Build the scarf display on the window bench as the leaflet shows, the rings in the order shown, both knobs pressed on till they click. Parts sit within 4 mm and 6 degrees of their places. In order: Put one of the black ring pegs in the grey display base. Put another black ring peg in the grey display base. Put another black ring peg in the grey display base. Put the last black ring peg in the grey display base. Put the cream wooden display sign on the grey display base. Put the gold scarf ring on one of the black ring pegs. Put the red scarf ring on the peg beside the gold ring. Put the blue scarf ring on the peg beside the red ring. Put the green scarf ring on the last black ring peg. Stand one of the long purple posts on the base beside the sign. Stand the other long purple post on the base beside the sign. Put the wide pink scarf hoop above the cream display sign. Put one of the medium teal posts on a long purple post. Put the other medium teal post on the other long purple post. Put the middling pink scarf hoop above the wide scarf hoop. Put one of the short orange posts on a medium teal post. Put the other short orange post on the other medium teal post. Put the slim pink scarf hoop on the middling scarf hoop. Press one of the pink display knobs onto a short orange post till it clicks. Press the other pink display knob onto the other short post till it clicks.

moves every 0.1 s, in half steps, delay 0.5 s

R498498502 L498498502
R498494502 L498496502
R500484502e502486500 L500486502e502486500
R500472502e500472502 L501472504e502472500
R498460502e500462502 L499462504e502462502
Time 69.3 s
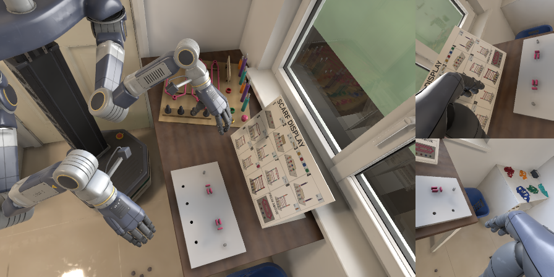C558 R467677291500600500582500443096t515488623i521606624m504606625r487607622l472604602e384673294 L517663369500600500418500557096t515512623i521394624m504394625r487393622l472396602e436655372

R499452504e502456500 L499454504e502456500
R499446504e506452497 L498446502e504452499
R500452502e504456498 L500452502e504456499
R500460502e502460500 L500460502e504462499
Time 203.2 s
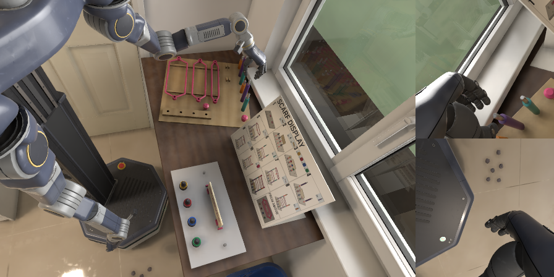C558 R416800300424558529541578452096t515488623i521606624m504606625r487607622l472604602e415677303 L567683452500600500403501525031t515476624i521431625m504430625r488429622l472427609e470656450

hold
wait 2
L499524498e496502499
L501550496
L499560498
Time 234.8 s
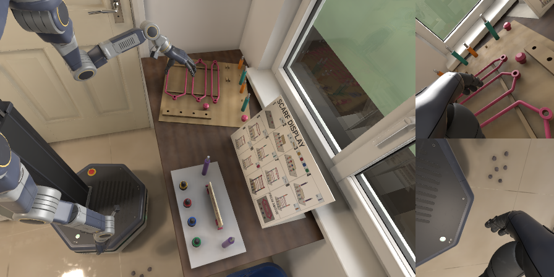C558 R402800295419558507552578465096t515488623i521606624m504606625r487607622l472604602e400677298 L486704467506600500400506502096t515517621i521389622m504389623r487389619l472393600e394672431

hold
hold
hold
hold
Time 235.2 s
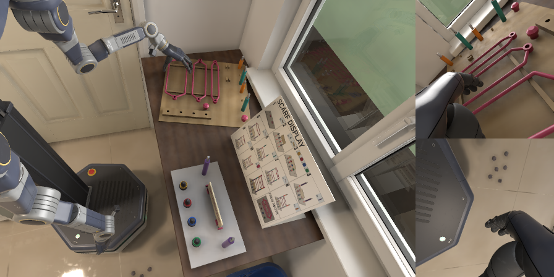C558 R402800295419558507552578465096t515488623i521606624m504606625r487607622l472604602e400677297 L483715480507600499400507501096t515517621i521389622m504389623r487389619l472393600e393669436

hold
L499496497
hold
L498498496
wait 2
L498514499
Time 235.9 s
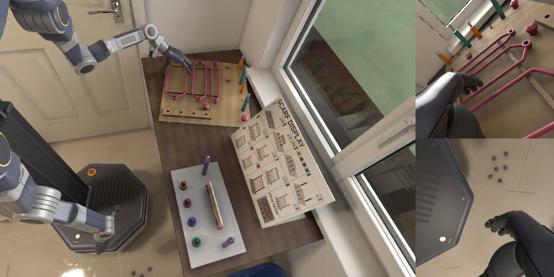C558 R402800295419558507552578465096t515488623i521606624m504606625r487607622l472604602e400677298 L483716480507600500400507501096t515517621i521389622m504389623r487389619l472393600e393670435

L497530501502500501500
L497534501
L497530498
L497522498
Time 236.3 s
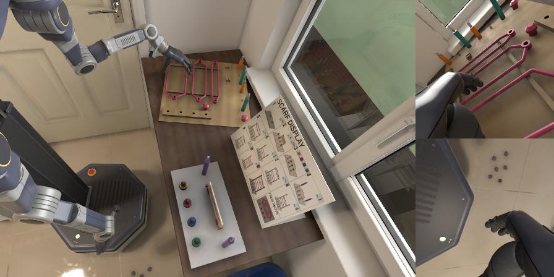C558 R402800295419558507552578465096t515488623i521606624m504606625r487607622l472604602e400677298 L483716480507600500400507501096t515517621i521389622m504389623r487389619l472393600e393670435

L498512499
L498504499500500500500
hold
hold
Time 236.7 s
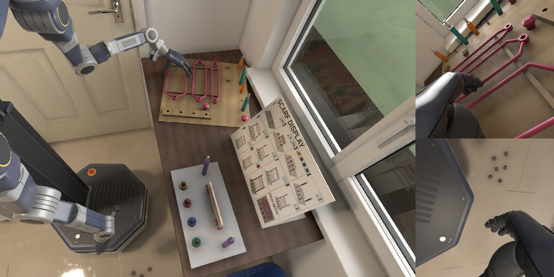C558 R402800295419558507552578465096t515488623i521606624m504606625r487607622l472604602e400677298 L483721480506600500400506501096t515517621i521389622m504389623r487389619l472393600e394670435

Lt500497502i500505503m500504502r500503502l500506504
Lt500495503i500506503m500505503r500504503
Lt500494502i500506502r500505502
Lt500494502i500504502m500505501r500506501l500504502
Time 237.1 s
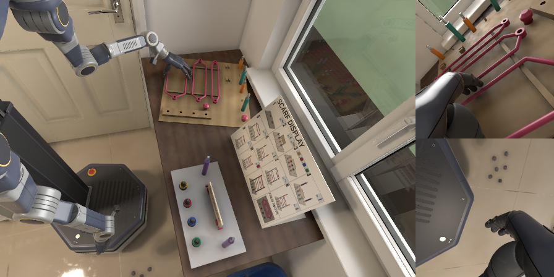C558 R402800295419558507552578465096t515488623i521606624m504606625r487607622l472604602e400677298 L482725480506600500400506501096t515517621i521389622m504389623r487389619l472393600e394670434

Lt500501500i500499500m500505500r500506500l500504502
Li500497499r500505500
Lt500498501i500499500m500499500r500501500l500498499
Lt500490503i499503501m500499500r500501500
Lt500486504i499506502m500502501r500502501l500498499
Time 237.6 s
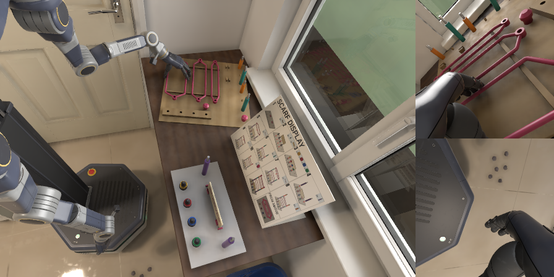C558 R402800295419558507552578465096t515488623i521606624m504606625r487607622l472604602e400677298 L482725480506600500400506501096t515513623i521395624m504393625r487392621l472399604e394670434

Lt500486503i500506501
Lt499486503i500506502m500505500l500501501
hold
L500498500
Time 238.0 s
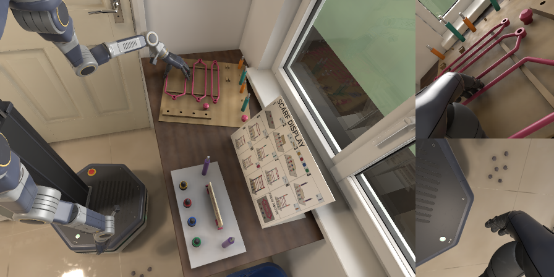C558 R402800295419558507552578465096t515488623i521606624m504606625r487607622l472604602e400677298 L482725480506600500400506501096t516514623i521393624m504396625r487397621l472401605e394670434

L498492499
L498486499
L498478499
L498476499
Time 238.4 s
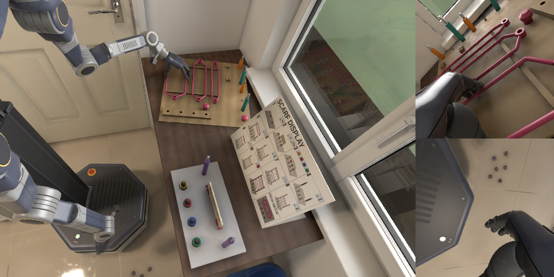C558 R402800295419558507552578465096t515488623i521606624m504606625r487607622l472604602e400677298 L482725480506600500400506501096t516511623i521396625m504397626r487397622l472400605e394670434

L498484499
hold
hold
hold
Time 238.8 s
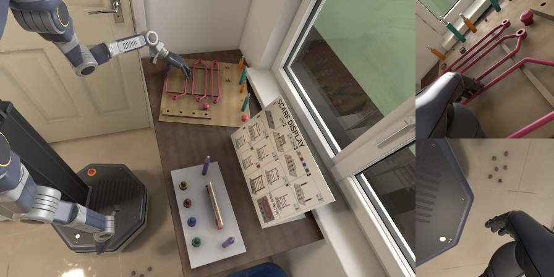C558 R402800295419558507552578465096t515488623i521606624m504606625r487607622l472604602e400677298 L482723480506600500400506501096t516511623i521396625m503397625r487397622l473402606e394670434

L499470490500498500500
L501440479
L507428457500496500500
L512428433500494500500e495510474
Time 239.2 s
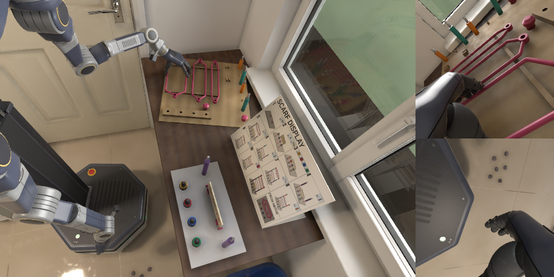C558 R402800295419558507552578465096t515488623i521606624m504606625r487607622l472604602e400677298 L482720480506600500400506501096t516511623i521396625m503397625r487397622l473402606e394670434

L516438414500494500500
L517450405498494499500
L517458401497494501500
L517464401499492502500
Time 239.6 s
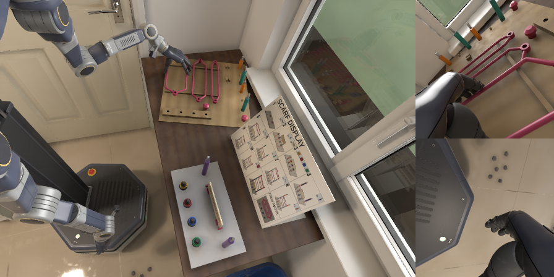C558 R402800295419558507552578465096t515488623i521606624m504606625r487607622l472604602e400677298 L483712477506600500400506499096t515511623i521396625m503397625r487397622l473402606e393671433

L518468399500492500500
L518470399500494500500
L518472399500494500500e504504481
L518474399498492499500
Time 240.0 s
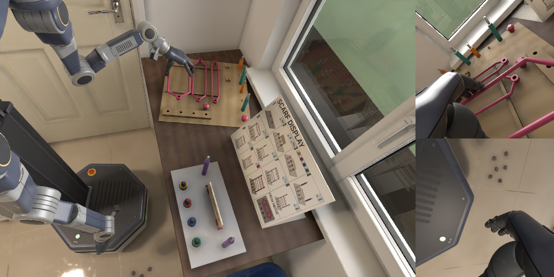C558 R402800295419558507552578465096t515488623i521606624m504606625r487607622l472604602e400677298 L487698455506600500400506494096t515511623i521396625m503397625r487397622l473402606e394674422

L518474399497492501500
L518474399499492502500
L518476399500492500500
L517478398498492499500
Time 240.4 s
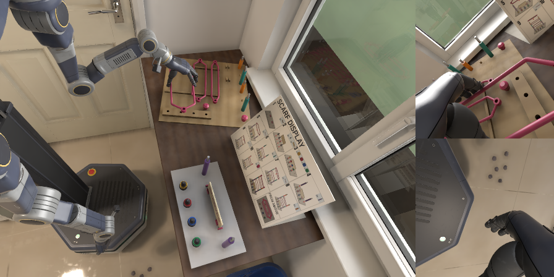C558 R402800294419558507552578465096t515488623i521606624m504606625r487607622l472604602e400677298 L491693436506600501401506488096t515511623i521396625m503397625r487397622l473402606e395676414

L518480396497492501500e575480547
Re501500498 L519482397497492501500e593474539
L519482397498492499500
L518484396498492499500
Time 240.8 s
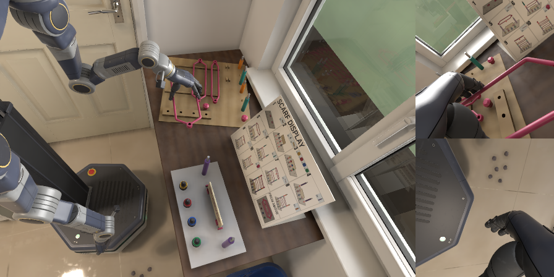C558 R402800295419558507552578465096t515488623i521606624m504606625r487607622l472604602e400677298 L496687413506600501402506482096t515511623i521396625m503397625r487397622l473402606e399676417

L519484395500494500500
L519486395500494500500
L519488395498492499500e587462447
L518490396498494499500e578460439
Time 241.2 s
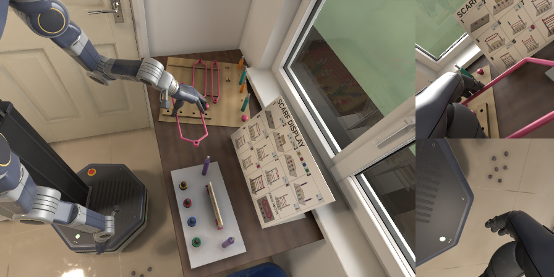C558 R402800295419558507552578465096t515488623i521606624m504606625r487607622l472604602e400677298 L501683390506600500403506476096t515511623i521396625m503397625r487397622l473402606e415672426

L518492396498494499500e565460427
L518494396498494499500
L518494396498494499500
L517496398498494499500
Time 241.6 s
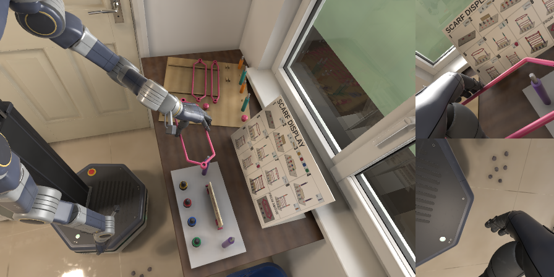C558 R402800294419558507552578465096t515488623i521606624m504606625r487607622l472604602e400677298 L505680367506600500405506470096t515511623i521396625m503397625r487397622l473402606e436665420

L515496413500496500500i500505501m500505501r500502500
L512496433500498500500
L505498464498498499500
hold
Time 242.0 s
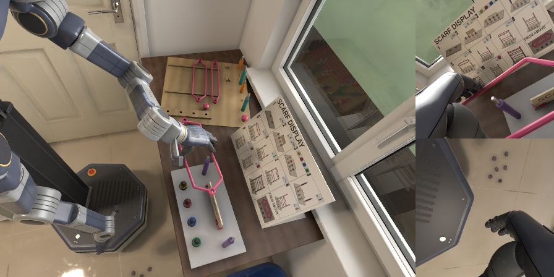C558 R402800295419558507552578465096t515488623i521606624m504606625r487607622l472604602e400677298 L510678343506600500407506465096t515511623i521396625m503397625r487397622l473402606e451656404

hold
Li501503501r500503501
hold
hold
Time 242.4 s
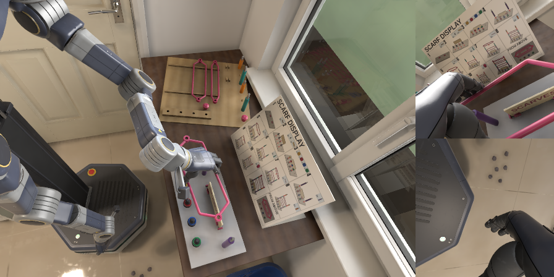C558 R402800294419558507552578465096t515488623i521606624m504606625r487607622l472604602e400677298 L513678325506600501408506462096t515511623i521397625m503397626r487397621l473402606e457648387

hold
L500500504
hold
L498498503
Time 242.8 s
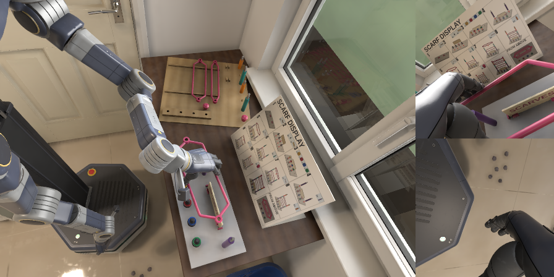C558 R402800295419558507552578465096t515488623i521606624m504606625r487607622l472604602e400677298 L513678325506600500408506461096t515512623i521397625m503397626r487397622l473402606e457648386

hold
hold
B504501497
B514504487
B528507475
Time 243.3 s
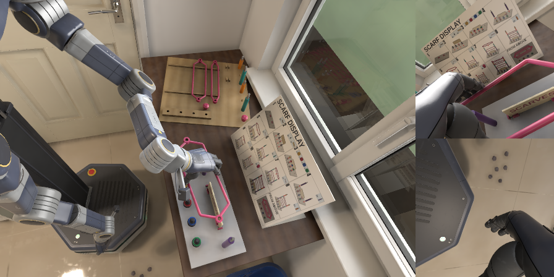C558 R402800294419558507552578465096t515488623i521606624m504606625r487607622l472604602e400677298 L514678325506600500408506461096t515511623i522397625m503397626r487397622l473402606e457648386

B537510467
B539510466
B534509471
B522506481
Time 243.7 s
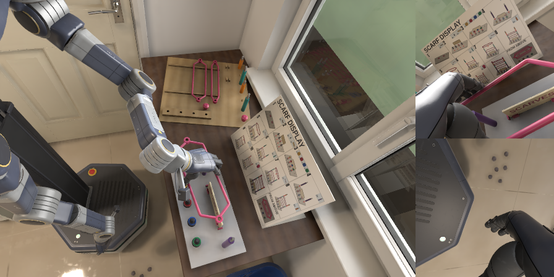C558 R403800295419558509552578464096t515488623i521606624m504606625r487607622l472604602e402677298 L515678324507600500407506463096t515511623i522396625m503397626r487397622l473402606e460648386

Lt500486503i499503501r500502500
hold
hold
hold
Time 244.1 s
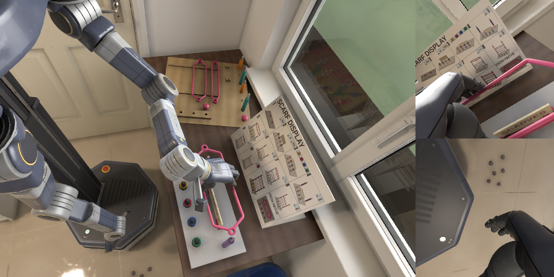C558 R413800298420558516548578459096t515488623i521606624m504606625r487607622l472604602e410677301 L528679317506600499404505471096t515511623i522396625m503397626r487397622l473402606e475648383

Lt500487503r501504501
hold
hold
hold
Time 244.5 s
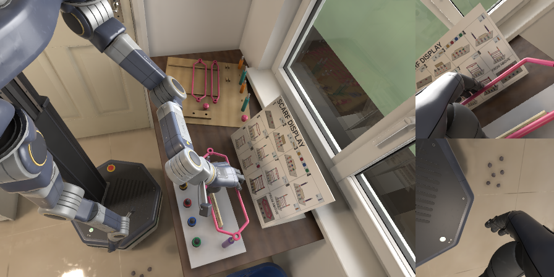C558 R415800298421558518547578458096t515488623i521606624m504606625r487607622l472604602e414677302 L529677314507600499404506474096t516511623i521395625m503397626r487397621l473402606e481648382

hold
hold
L499514502
L497524501t498487503i501504501m501505500r500503501
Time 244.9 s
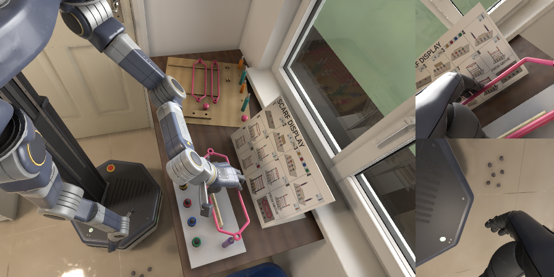C558 R416800298420558518547578458096t515488623i521606624m504606625r487607622l472604602e414677301 L530678315506600499404506473096t516511623i521395625m503397626r487397621l473402606e481648382

L496516500
L497504501
hold
hold
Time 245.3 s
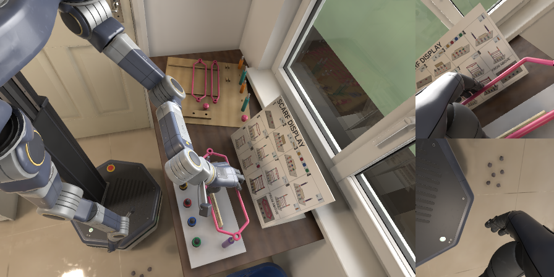C558 R415800298420558518547578458096t515488623i521606624m504606625r487607622l472604602e414677301 L530678315506600499404506474096t516511623i521395625m503397626r487397621l473402606e481648382

L499508502496500498500
L499516502494498498500
L498512504
L498508504498500499500t501485504i500502501r500502500
L499504502
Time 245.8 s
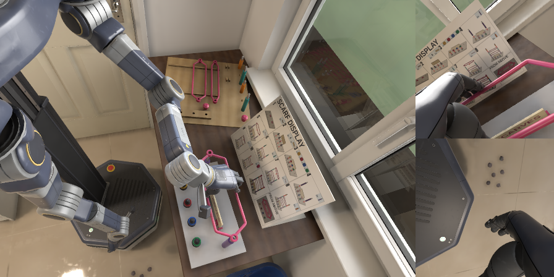C558 R415800298420558518547578458096t515488623i521606624m504606625r487607622l472604602e414677301 L530682314506600499404506474096t515512623i522397625m504398626r487397622l473402606e480649382

L500502500
hold
L496500498
L496500500
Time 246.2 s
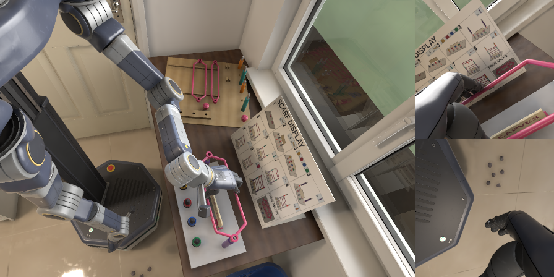C558 R415800298420558518547578458096t515488623i521606624m504606625r487607622l472604602e414677301 L530684315507600497404506473096t515512623i522397625m504398626r487397622l473402606e479651383

L495502502t499487503m500506501r500504501
L498502506
hold
L498504504
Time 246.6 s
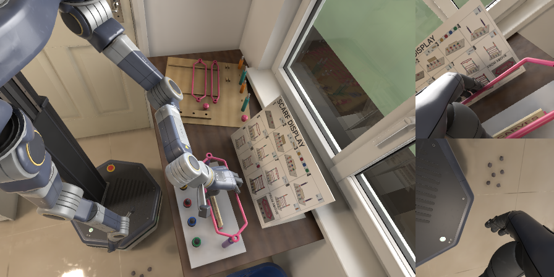C558 R415800298420558518547578458096t515488623i521606624m504606625r487607622l472604602e414677301 L530685314507600497404506473096t516511623i522395625m504397625r487396621l473402606e479651384

L497508501
L500506500
hold
hold
